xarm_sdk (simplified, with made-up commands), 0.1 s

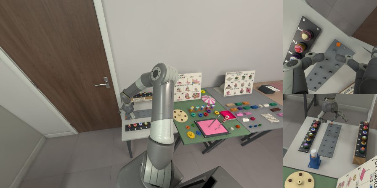R 546 -91 52, 0 0 -100, 99 13 0, 30, tips 0 -28 158, 30 124 157, 0 25 160, -30 124 157. Camera 11 112 825, 64 -41 -66, -54 -84 0
arm.set_servo_cartesian([545.8, -90.6, 52.5, -179.8, 0.0, 97.5])
arm.set_gripper_position(165)
arm.move_thumb(0.0, -27.6, 157.8)
arm.move_index(30.3, 124.3, 157.3)
arm.move_middle(0.0, 25.3, 160.0)
arm.move_ring(-30.3, 124.2, 156.8)

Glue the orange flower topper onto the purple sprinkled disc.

arm.set_servo_cartesian([570.7, -68.5, 40.3, -179.8, 0.0, 95.0])
arm.set_gripper_position(162)
arm.move_thumb(0.0, -27.5, 157.9)
arm.move_index(30.3, 124.7, 157.5)
arm.move_middle(0.0, 24.6, 159.9)
arm.move_ring(-30.3, 124.3, 156.7)
